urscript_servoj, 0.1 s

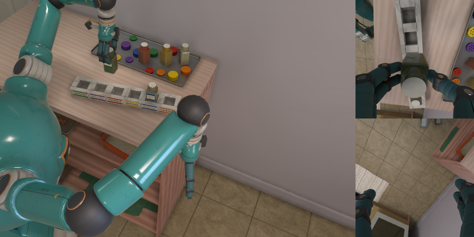R joints 157 72 -104 80 -56 105 129, 510 -252 1150, 0 0 -100, 0 100 0, 126, tips 0 -75 146, 12 74 147, -12 74 147. L joints 154 103 -91 121 -55 108 114, 351 313 1090, 0 -1 -100, 50 87 -1, 37, tips 0 27 145, 12 -28 147, -12 -28 146. Torso joints 385. Base. Camera 332 -732 1947, 19 62 -76, 98 -20 8
servoj([2.7477, 1.2513, -1.8226, 1.3922, -0.9776, 1.8312, 2.2447]) # right
rq_move(0) # right
set_thumb([0.000, -0.075, 0.146]) # right
set_index([0.012, 0.074, 0.147]) # right
set_middle([-0.012, 0.074, 0.147]) # right
servoj([2.6812, 1.7952, -1.5798, 2.1038, -0.9601, 1.8834, 1.9839]) # left
rq_move(179) # left
set_thumb([0.000, 0.027, 0.145]) # left
set_index([0.012, -0.028, 0.147]) # left
set_middle([-0.012, -0.028, 0.146]) # left
set_torso([0.385])
set_base([0.000, 0.000, 0.0000])

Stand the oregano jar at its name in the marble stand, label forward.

servoj([2.7564, 1.2609, -1.8209, 1.4092, -0.9762, 1.8323, 2.2550]) # right
servoj([2.6875, 1.8024, -1.5746, 2.1120, -0.9532, 1.8887, 1.9892]) # left
rq_move(209) # left
set_thumb([0.000, 0.006, 0.138]) # left
set_index([0.012, -0.010, 0.142]) # left
set_middle([-0.012, -0.011, 0.141]) # left
set_base([-0.006, 0.000, 0.0118])
